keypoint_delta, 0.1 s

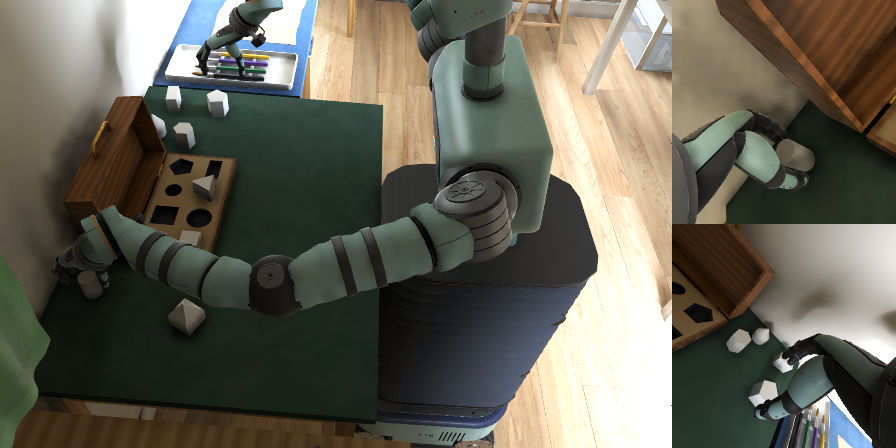R -218 761 1091, 0 100 0, -100 0 5, 70, tips 13 -2 104, 17 81 105, 4 80 105. L -413 879 594, 0 100 0, 98 0 -21, 50, tips 12 -8 105, 18 -70 105, 4 -71 106. Base. Camera 1728, 4 76 65, 100 -5 0

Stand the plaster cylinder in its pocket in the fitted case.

R500500500495500500504500500t500501500i500500500m500500500 L500500501t500500500i500500500m500500500 B500500500
